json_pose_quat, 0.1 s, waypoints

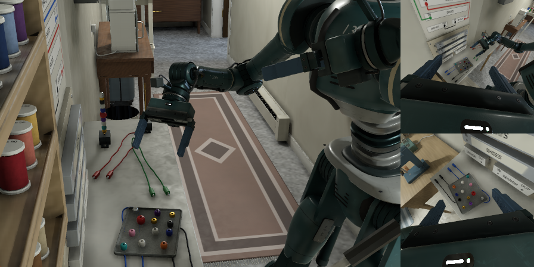R 468 -158 175, 47 59 -66, 76 -65 -3, 110. L 338 227 485, 46 -77 -43, -88 -48 -9, 110. Base. Camera 701 879 719, -28 -86 -43, -95 30 2
{"right": {"position": [0.468, -0.158, 0.175], "rotation": [0.188, -0.829, -0.377, -0.368], "gripper": 0.110}, "left": {"position": [0.338, 0.227, 0.485], "rotation": [0.240, 0.715, -0.452, 0.476], "gripper": 0.110}, "base": [0.000, 0.000, 0.000]}

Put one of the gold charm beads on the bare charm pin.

{"right": {"position": [0.483, -0.145, 0.156], "rotation": [0.187, -0.831, -0.368, -0.374]}, "left": {"rotation": [0.241, 0.715, -0.452, 0.476]}}
